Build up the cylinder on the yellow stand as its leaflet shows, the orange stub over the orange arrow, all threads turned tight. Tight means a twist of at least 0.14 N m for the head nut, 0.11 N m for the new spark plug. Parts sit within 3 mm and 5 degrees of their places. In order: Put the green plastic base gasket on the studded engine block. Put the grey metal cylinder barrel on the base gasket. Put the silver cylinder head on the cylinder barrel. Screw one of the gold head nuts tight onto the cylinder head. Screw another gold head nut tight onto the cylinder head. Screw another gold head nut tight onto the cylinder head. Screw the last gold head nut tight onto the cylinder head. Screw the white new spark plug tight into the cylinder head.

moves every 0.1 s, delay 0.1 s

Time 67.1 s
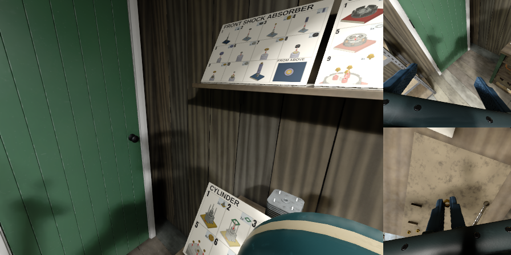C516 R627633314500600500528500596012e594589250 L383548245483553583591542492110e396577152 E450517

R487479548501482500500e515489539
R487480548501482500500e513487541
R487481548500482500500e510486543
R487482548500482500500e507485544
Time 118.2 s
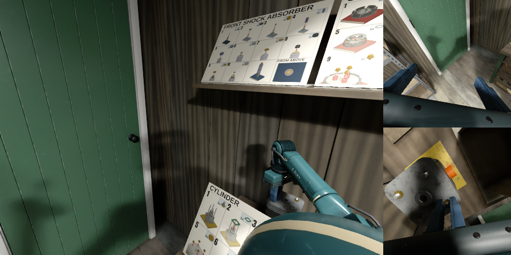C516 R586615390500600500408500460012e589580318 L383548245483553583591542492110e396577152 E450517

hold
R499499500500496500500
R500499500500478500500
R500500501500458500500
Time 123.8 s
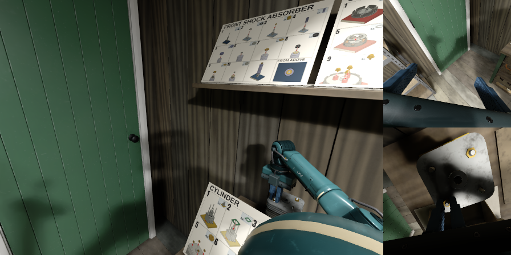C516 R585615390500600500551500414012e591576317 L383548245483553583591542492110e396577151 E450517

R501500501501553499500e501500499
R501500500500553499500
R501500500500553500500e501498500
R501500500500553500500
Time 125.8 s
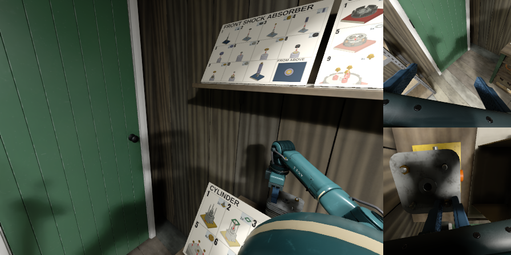C516 R586616390500600500442500419020e591575317 L383548245483553583591542492110e396577151 E450517

R500500500500447500500
R500500500500448500500
R500500500500447500500
R500499500500447500500
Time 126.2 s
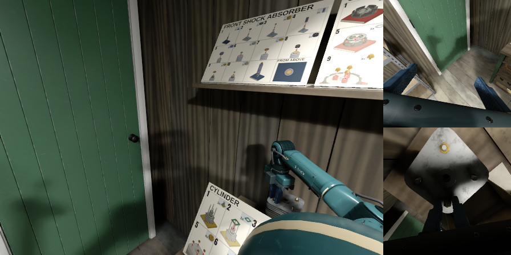C516 R586616391500600500518500402020e593572317 L383548245483553583591542492110e396577151 E450517

R500499500500448500500
R500500500500447500500
R500501500500447500500
R500500500499447500500
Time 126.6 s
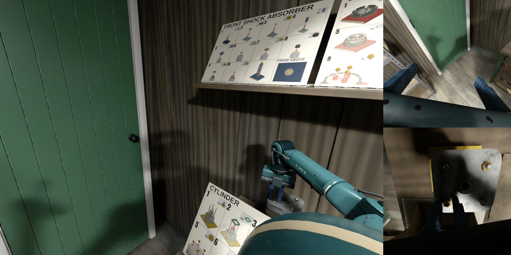C516 R586615390501600500584500446020e595569316 L383548245483553583591542492110e396577151 E450517

R500500500500447500500
R500500500500448501500
R500500499500448500500
R500500500500447500500
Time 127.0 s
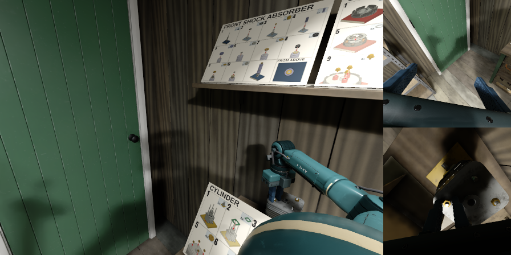C516 R586615390500600500595500532020e595567316 L383548245483553583591542492110e396577151 E450517

R500500500500447500500
R500500500500447500500e499502501
R500500500499447500500
R500500500499447500500
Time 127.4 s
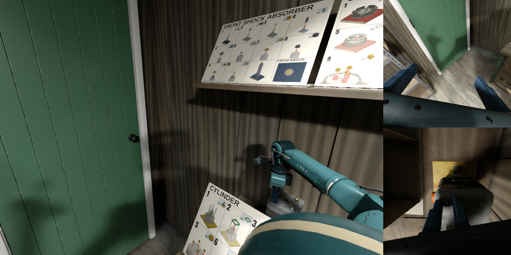C516 R586616390501600500542499591020e596566316 L383548245483553583591542492110e396577151 E450517

R500500500500448500500
R500500500500447500500e499505499
R500500500500447500500
R500500500500447501500
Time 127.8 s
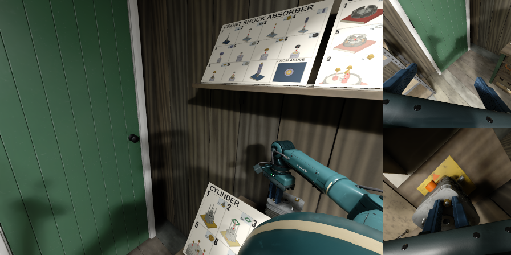C516 R585615390501600500464500593020e596566316 L383548245483553583591542492110e396577151 E450517

R500500500500451500500
R500500500500470500500
R500500500499489500500
hold
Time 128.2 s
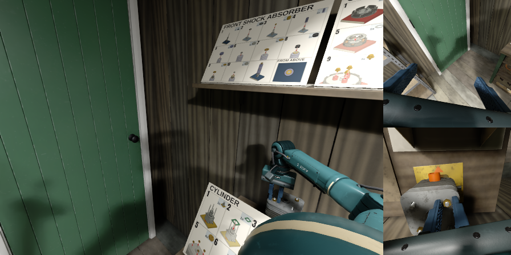C516 R585615390500600501420500560020e596566316 L383548245483553583591542492110e396577151 E450517

R500500500500500500480
hold
hold
hold
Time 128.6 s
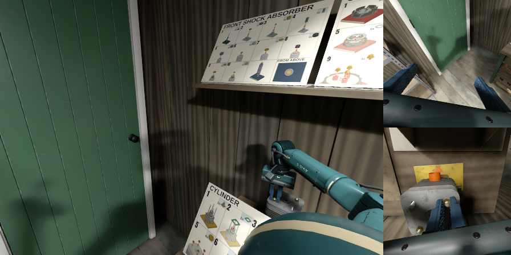C516 R586615390500600500419500558013e596565316 L383548245483553583591542492110e396577151 E450517

R500500500500504500500
R500500500500523500500
R500500500500542500500
R500500500500551500500
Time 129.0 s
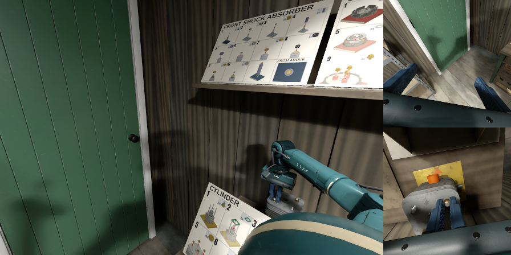C516 R585615390500600500435500576012e596566316 L383548245483553583591542492110e396577151 E450517

R500500500500553500500
R500500500500553500500
R500500500500553499500
R500500500500552499500
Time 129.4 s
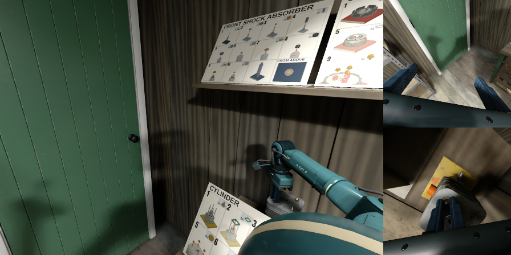C516 R586615390500600500510500600012e595568316 L383548245483553583591542492110e396577151 E450517

R500500500500552500500
R500500500501553500500
R500500500501553500500
R500500500500553500500
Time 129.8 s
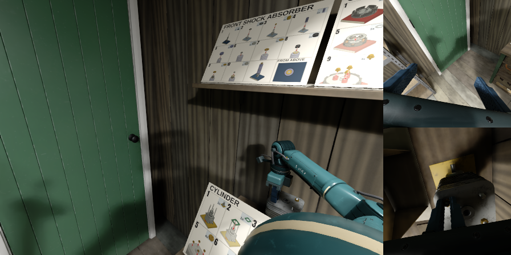C516 R585616390500600500578500562012e594570316 L383548245483553583591542492110e396577151 E450517

R500500500500552500500
R500500500500552500500
R500500500500553500500
R501500500500553499500
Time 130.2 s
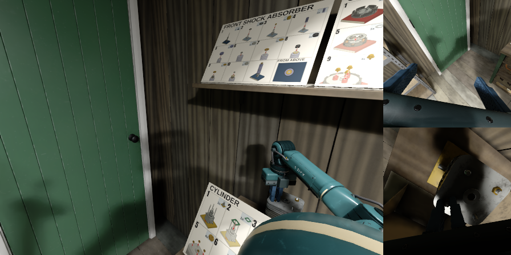C516 R585616390500600500599500487012e593573316 L383548245483553583591542492110e396577151 E450517

R501500500500553499500
R501500500500553500500e498503501
R501500501500553500500
R501500500500553499500e500500500
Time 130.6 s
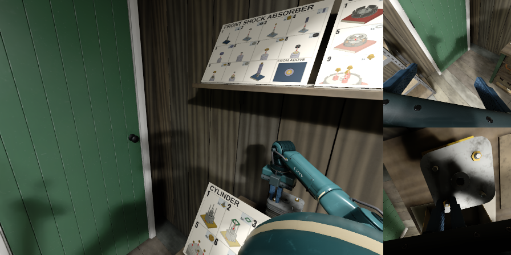C516 R585616390500600500559500419012e591576317 L383548245483553583591542492110e396577151 E450517

R501500500500553499500e501499500
R501500500500552500500
R501500500500553500500e501498500
R501500500500553500500
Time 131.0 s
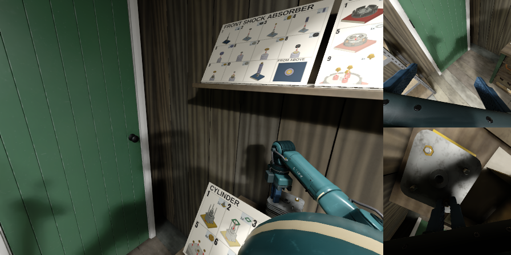C516 R585616390500600500483500402012e591577317 L383548245483553583591542492110e396576151 E450517

R501500500500553500500
R501500500500553499500
R501500500500549499500
R501500500500530500500
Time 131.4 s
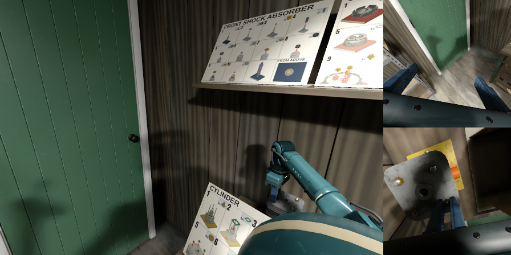C516 R585616390500600500417500444012e590578317 L383548245483553583591542492110e396577151 E450517

R501500500500510500500
hold
hold
R501500500500499500510
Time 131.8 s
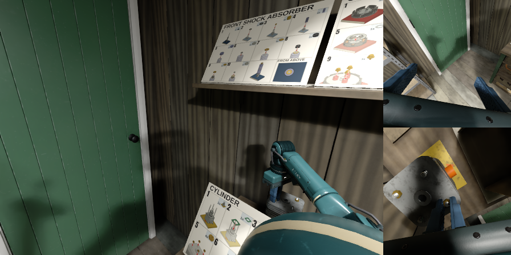C516 R585616390500600500408500460012e589579317 L383548245483553583591542492110e396577151 E450517

R501500500500499500508
hold
R499500500500500500500
R499500500500488500500
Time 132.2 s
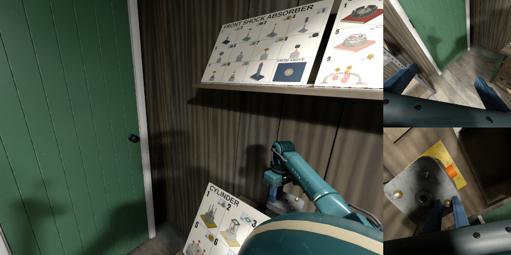C516 R586616390500600500409500459020e589579317 L383548245483553583591542492110e396577151 E450517

R500500500500466500500
R500499500500452500500
R500499500500448500500
R500500500500447500500
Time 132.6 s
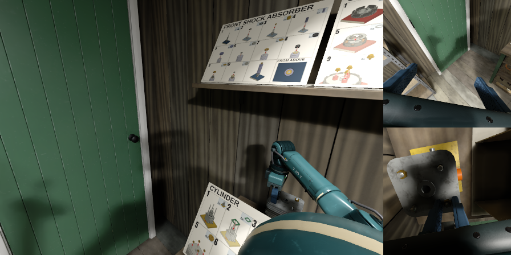C516 R585616390500600500442500419020e590577317 L383548245483553583591542492110e396577151 E450517

R500500500500447500500
R500500501500448500500
R500500500500447500500
R500500500500447500500
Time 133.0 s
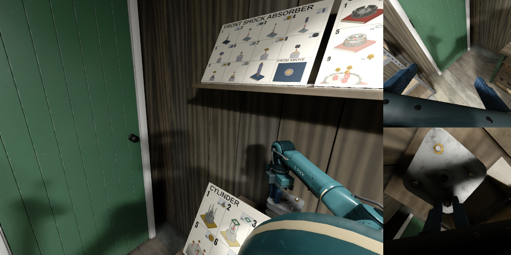C516 R586616391500600500509500400020e593573317 L383548245483553583591542492110e396577151 E450517

R500500500500447500500
R500500500500447500500
R500500500500447500500
R500500500500447500500
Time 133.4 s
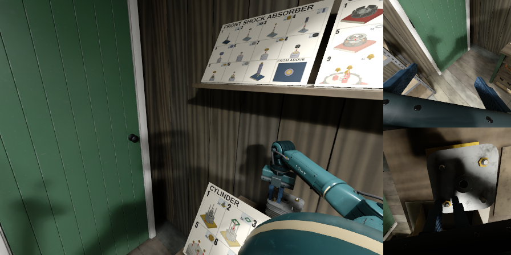C516 R586616390500600500584500446020e594570316 L383548245483553583591542492110e396577151 E450517

R500500500500448500500
R500500500500448500500
R500500500499447500500
R500500500499447500500
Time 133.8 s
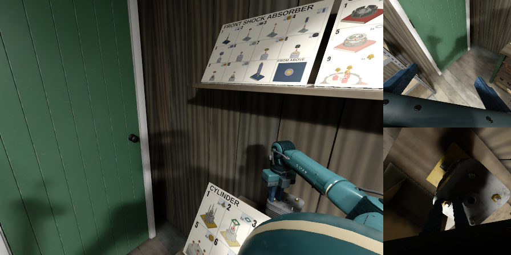C516 R586616390500600500597500522020e595568316 L383548245483553583591542492110e396577151 E450517

R500500500500447500500
R500500500500447501500
R500500500500448500500e500502499
R500500500500447500500
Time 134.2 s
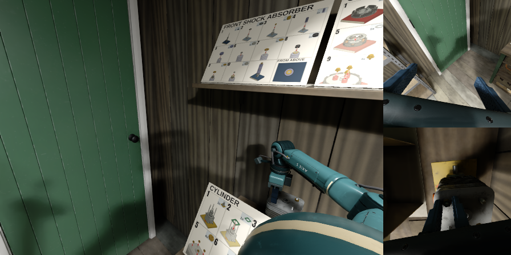C516 R586616391500600500551500586020e596566316 L383548245483553583591542492110e396577151 E450517

R500500500500447500500
R500500500500447500500
R500500499500448500500e500501500
R500500500500447500500e498506501
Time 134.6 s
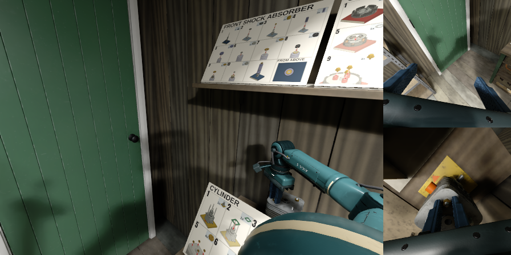C516 R586616390501600501473500596020e596565316 L383548245483553583591542492110e396576151 E450517

R500501500499447500500
R500500500499459500500
R500499500500481500500
R500500500
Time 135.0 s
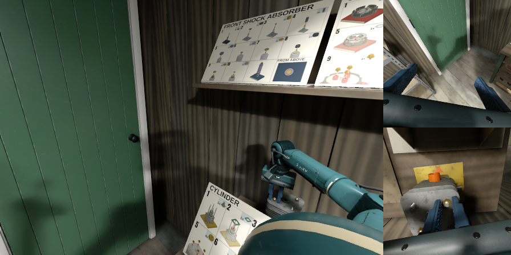C516 R586616390501600500422500562020e596566316 L383548245483553583591542492110e396576151 E450517

hold
R500500500500500500480
R500500500
hold
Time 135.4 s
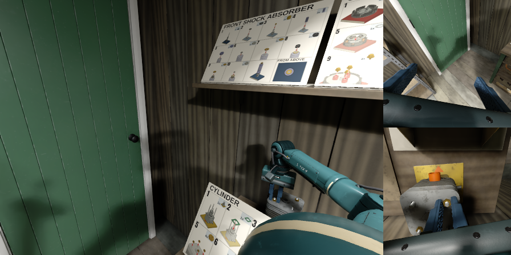C516 R586616390501600500419500558013e596566316 L383548245483553583591542492110e396576151 E450517

hold
R500500500500513500500
R500500500500534500500
R500500500500547500500
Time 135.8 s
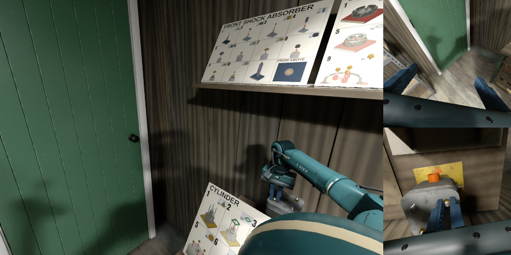C516 R586616390500600501424500565012e596566316 L383548245483553583591542492110e396576151 E450517

R500500500500552500500
R500500500500553500500
R500500500500553500500
R500500500500553500500
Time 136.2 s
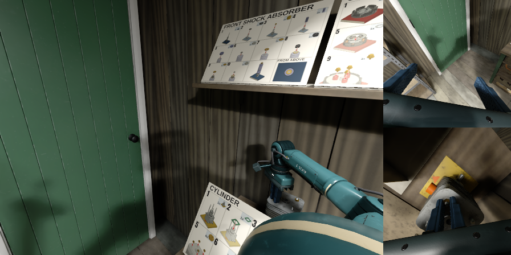C516 R586616390500600500489500599012e595568316 L383548245483553583591542492110e396576151 E450517

R500500500501553500500
R500500500501552500500
R500500500500553500500
R500500500500553500500
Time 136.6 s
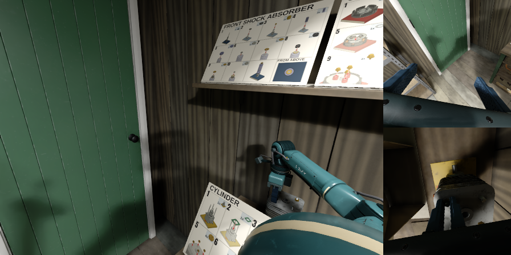C516 R586616390500600500572500570012e594571316 L383548245483553583591542492110e396576151 E450517

R500500500500552500500
R500500501500553500500
R500500501500553500500
R501500501500553499500
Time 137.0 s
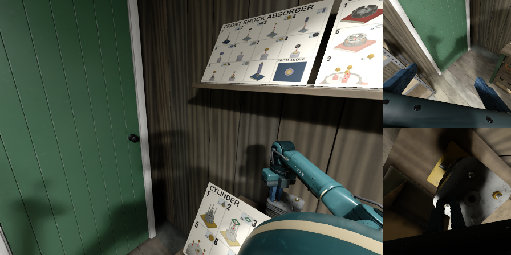C516 R585616390500600500600500496012e593574317 L383548245483553583591542492110e396576151 E450517

R501500501500553499500e498503500
R501500501500553500500
R501500501501553500500e499502500
R501500501500552499500e501499499
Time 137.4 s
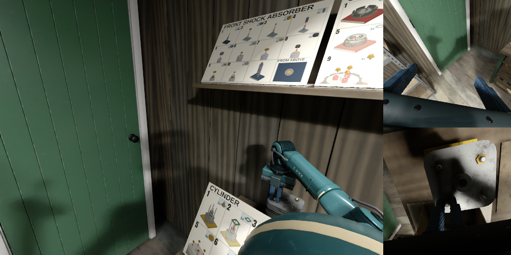C516 R585616390500600500567500425012e591576317 L383548245483553583591542492110e396576151 E450517

R501500501500552499500
R501500500500553499500e500500500
R501500500500553499500
R501500500500553499500e499501500
